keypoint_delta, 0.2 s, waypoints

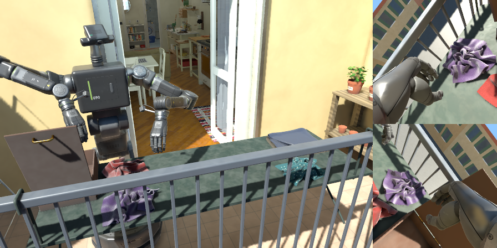R -500 542 1068, -1 100 0, 64 0 -77, 34, tips 15 22 124, 21 71 126, 4 71 125, -12 72 121, -28 74 109. L -170 641 1122, 0 100 0, 18 0 98, 31, tips 15 -23 124, 21 -69 126, 4 -70 125, -12 -70 121, -27 -73 110. Base. Camera 1623, -2 42 91, 100 4 0

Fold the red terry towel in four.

R499501498t500500500i500501500m500500501l500500500 L499501498501499500501499500t500500500m500500500r500501500 B484506496
